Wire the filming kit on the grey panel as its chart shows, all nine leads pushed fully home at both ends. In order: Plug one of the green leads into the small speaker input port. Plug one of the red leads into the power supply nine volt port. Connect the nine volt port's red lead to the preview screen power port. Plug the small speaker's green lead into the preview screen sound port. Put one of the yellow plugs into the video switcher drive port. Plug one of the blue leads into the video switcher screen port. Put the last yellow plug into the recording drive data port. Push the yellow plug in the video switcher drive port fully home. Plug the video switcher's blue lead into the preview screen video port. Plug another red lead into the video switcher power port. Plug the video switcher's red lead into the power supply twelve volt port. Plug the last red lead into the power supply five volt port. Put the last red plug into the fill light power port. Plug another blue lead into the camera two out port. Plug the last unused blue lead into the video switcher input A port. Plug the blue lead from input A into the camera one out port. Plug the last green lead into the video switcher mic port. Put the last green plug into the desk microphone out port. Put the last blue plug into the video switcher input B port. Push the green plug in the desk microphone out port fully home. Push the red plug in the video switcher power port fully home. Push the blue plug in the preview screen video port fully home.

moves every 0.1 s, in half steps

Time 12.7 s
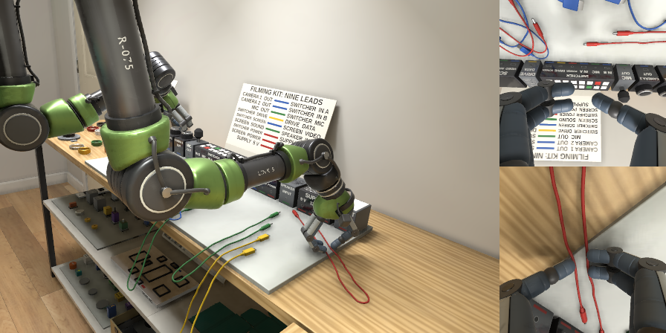C519 R552609430500600500401500483012t500483630i512513631m488512631e465550374 L450567529541582539434497575020t500519630i512482631m488482631e376552443

Rt500505500i500495500m500495500
Rt500505500i500495500m500495500
Rt500505500i500495500m500494500
Rt500505500i500495500m500494500
Rt500505500i500495500m500494500
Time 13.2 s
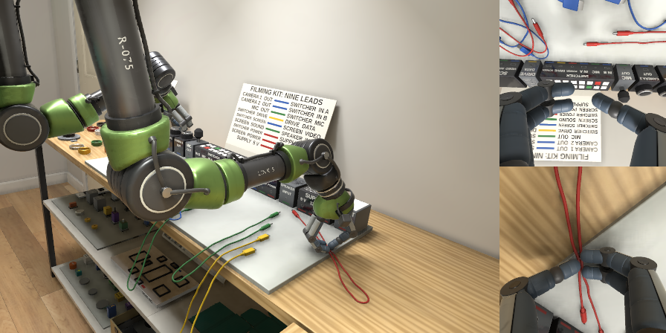C519 R552609430500600500401500483000t500489630i512505631m488505631e465550374 L450567529541582539434497575020t500519630i512482631m488482631e376552443

Rt500505500i500494499m500495499
Rt500505500i500495499
Rt500502499i500498499m500498498
R494504498t500504497i500497497m500495497
Rt500506497i500495497m500494497
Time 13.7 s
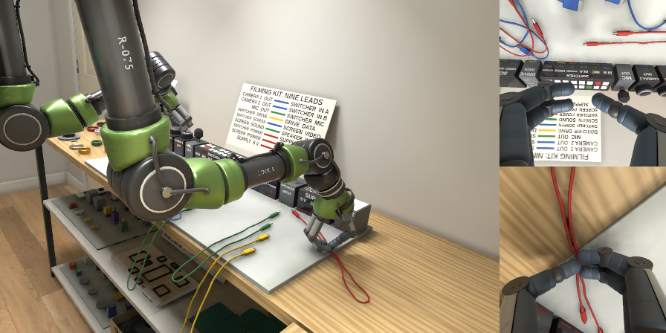C519 R552609430500600500401500483000t500489630i512503631m488503632e466550374 L450567529541582539434497575020t500519630i512482631m488482631e376552443

Rt500506497
R496498498
R496496496
R494494490
R493492482
